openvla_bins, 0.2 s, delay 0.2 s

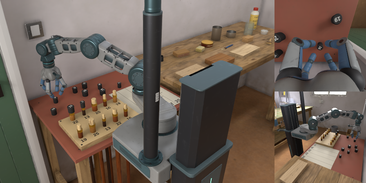R -459 3 1468, 1 86 51, -99 -5 10, 47, tips 0 -33 157, 33 0 157, 0 33 157, -34 0 157. Base. Camera 827, -2 -86 -51

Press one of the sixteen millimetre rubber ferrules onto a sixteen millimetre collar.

128 130 130 128 129 127 75 128 128 128 128 128 128 128 128 128 128 128 128 128 128 128
